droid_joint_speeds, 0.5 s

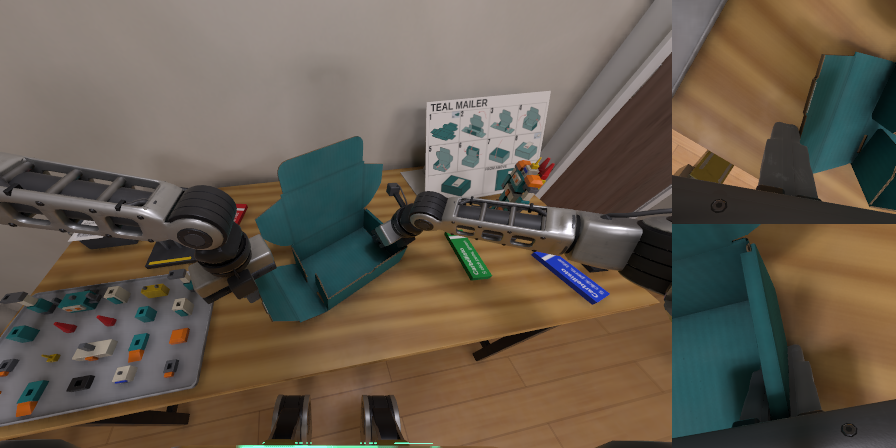R joints 65 41 -91 97 53 -49 32, 506 -118 780, 40 28 -87, 57 -82 0, 9. L joints 96 47 -115 133 79 -72 121, 302 158 860, 0 0 -100, 57 -82 0, 0. Torso joints 392. Base. Head 0 48. Camera 118 1 1263, 67 0 -74, 0 -100 0

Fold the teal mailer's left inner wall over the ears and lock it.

[0.00, 0.00, 0.00, 0.00, 0.00, 0.00, 0.00, 1.00, -0.32, 0.14, -0.33, -0.07, -0.58, 0.27, 0.01, 1.00, -0.001, 0.000, 0.000, 0.000, 0.00, 0.00]
